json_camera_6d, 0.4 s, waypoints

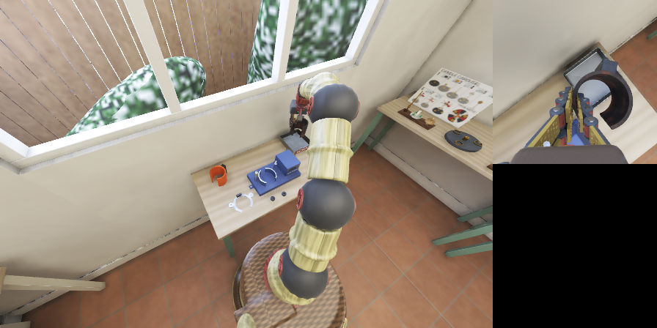R 279 -246 1041, 2 32 95, 99 10 -5, 6. Camera 920, 0 -60 -80
{"arm": {"position": [0.279, -0.246, 1.041], "rotation": [0.107, -0.941, 0.320, 0.994, 0.095, -0.052], "gripper": 0.006}}

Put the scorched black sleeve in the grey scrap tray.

{"arm": {"position": [0.303, -0.222, 1.141], "rotation": [0.262, -0.925, 0.274, 0.963, 0.230, -0.144], "gripper": 0.000}}
